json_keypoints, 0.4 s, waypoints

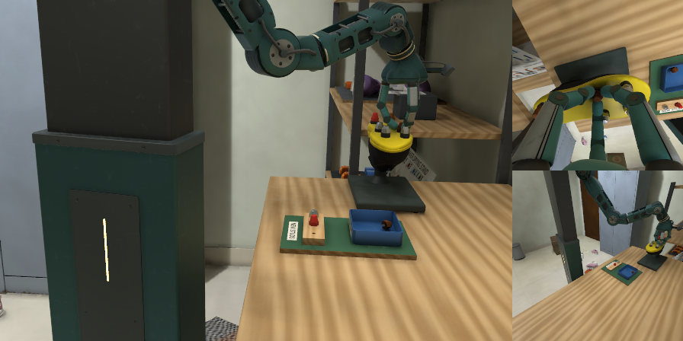R 427 -398 1006, 4 -4 -100, -84 54 -5, 14, tips 0 -14 154, 13 7 154, -15 9 153. Base. Camera -832 -432 1207, 93 28 -25, 29 -96 1
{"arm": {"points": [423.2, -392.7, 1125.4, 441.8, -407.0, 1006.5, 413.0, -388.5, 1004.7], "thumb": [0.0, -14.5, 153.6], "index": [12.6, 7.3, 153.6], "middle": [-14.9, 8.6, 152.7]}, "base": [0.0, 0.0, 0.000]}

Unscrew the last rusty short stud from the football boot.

{"arm": {"points": [423.3, -393.6, 1124.3, 436.8, -394.7, 1004.6, 417.9, -401.0, 1004.2], "thumb": [0.0, -2.8, 146.7], "index": [-1.0, -0.1, 144.7], "middle": [-0.1, 0.1, 145.1]}, "base": [-0.2, 0.0, 0.000]}
